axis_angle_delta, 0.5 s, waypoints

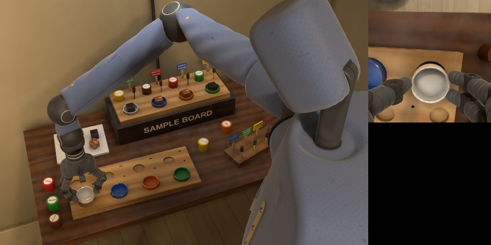R 759 -341 70, 0 0 -100, 84 55 1, 52, tips 0 -38 176, 15 37 178, -15 36 178. Base. Camera 110 559 1298, 23 -71 -66, -96 -27 -4

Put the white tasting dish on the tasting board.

position: 0.2 0.0 -2.1; rotation: -0.50 0.45 0.74 0.7; gripper: 3.7; thumb: 0.0 0.2 0.0; index: 0.0 -0.1 0.0; middle: 0.0 -0.1 0.0
base: 0.0 -0.1 0.0
